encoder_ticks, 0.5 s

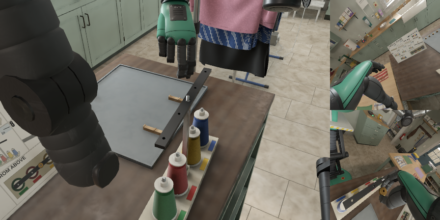R joints 75 19 -60 74 102 -91 -61, 468 15 300, 1 2 -100, -41 91 1, 17, tips 15 31 124, 24 64 125, 7 62 125, -10 42 56, -22 41 51. L joints 86 65 -21 79 65 -115 -2, 416 503 564, 0 1 -100, -100 0 0, 96, tips 15 12 123, 21 -106 124, 4 -106 125, -13 -107 122, -28 -104 102. Torso joints 412. Base. Camera 316 548 621, 27 -74 -62, -94 -34 -1
2901,2262,1370,2892,3205,1014,1357,17,15,31,124,24,64,125,7,62,125,-10,42,56,-22,41,51,3025,2784,1813,2947,2791,737,2024,96,15,12,123,21,-106,124,4,-106,125,-13,-107,122,-28,-104,102,412,0,0,2048

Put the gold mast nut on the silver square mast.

2999,2127,1321,2746,3294,894,1177,2,17,45,120,23,55,123,6,57,123,-11,42,56,-21,41,51,3024,2785,1814,2948,2792,738,2024,96,15,12,123,21,-106,124,4,-106,125,-13,-107,122,-28,-104,102,413,0,0,2048
